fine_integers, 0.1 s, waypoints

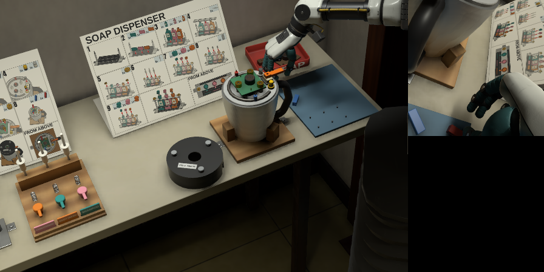R 382 -546 872, -4 0 -100, 92 39 -4, 19, tips 15 30 124, 23 64 125, 6 64 125, -10 40 66, -21 39 59. Base. Camera 202 1001 2150, 19 -69 -70, -98 -20 -7
38241,-54552,87194,-17110,-25954,408,1917,1507,3006,12394,2332,6425,12510,619,6420,12495,-953,4006,6574,-2100,3908,5917,0,0,0

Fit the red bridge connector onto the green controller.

37417,-55162,85256,-17135,-26011,343,2117,1463,2865,12460,2364,6596,12538,619,6440,12481,-957,4016,6667,-2072,3856,5942,-32,-19,-10
